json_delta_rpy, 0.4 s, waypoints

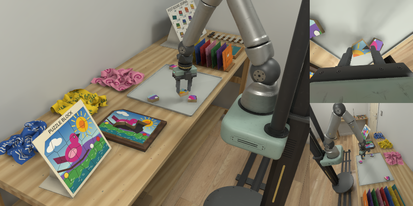R 412 -57 870, 0 0 -100, -64 -76 0, 49. Base. Camera -132 1209 1651, 41 -74 -53, -87 -49 1

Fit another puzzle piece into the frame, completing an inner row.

{"arm": {"position": {"x": 21.5, "y": 96.0, "z": -0.1}, "rotation": {"roll": 0.3, "pitch": 0.0, "yaw": 35.7}, "grip": 0.41}}
